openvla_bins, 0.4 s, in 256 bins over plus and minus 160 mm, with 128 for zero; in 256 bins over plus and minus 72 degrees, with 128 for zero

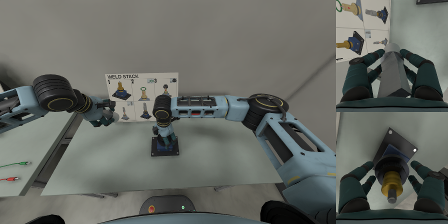R -17 129 559, 0 66 75, 58 61 -54, 76, tips 18 -46 131, 19 47 131, -19 46 131, -19 -47 131. L -259 13 483, 4 26 97, 10 96 -26, 29, tips 19 23 130, 19 -22 131, -19 -22 131, -19 23 131. Base. Camera 606, 0 -66 -75

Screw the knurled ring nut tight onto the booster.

129 128 129 129 130 130 123 128 139 127 128 119 128 128 118 128 128 138 128 128 128 128 128 128 128 32 128 128 128 128 128 128 128 128 128 128 128 128 128 128 128
